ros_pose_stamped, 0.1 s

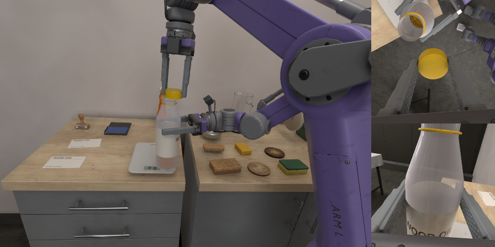R 500 17 197, 53 85 -5, 85 -53 0, 73. L 441 36 328, -3 9 -100, -91 -41 0, 46. Camera 61 446 469, 58 -72 -39, -76 -65 7
right_pose: {position: {x: 0.5001, y: 0.0171, z: 0.1970}, orientation: {x: -0.635, y: -0.351, z: -0.601, w: 0.335}}
right_gripper: {position: 0.0731}
left_pose: {position: {x: 0.4415, y: 0.0362, z: 0.3279}, orientation: {x: -0.837, y: 0.544, z: 0.038, w: 0.027}}
left_gripper: {position: 0.0463}

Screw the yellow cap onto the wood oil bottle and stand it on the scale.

right_pose: {position: {x: 0.4771, y: 0.0156, z: 0.1970}, orientation: {x: -0.630, y: -0.358, z: -0.601, w: 0.338}}
right_gripper: {position: 0.0658}
left_pose: {position: {x: 0.4530, y: 0.0111, z: 0.3239}, orientation: {x: -0.863, y: 0.504, z: 0.037, w: 0.022}}
left_gripper: {position: 0.0388}
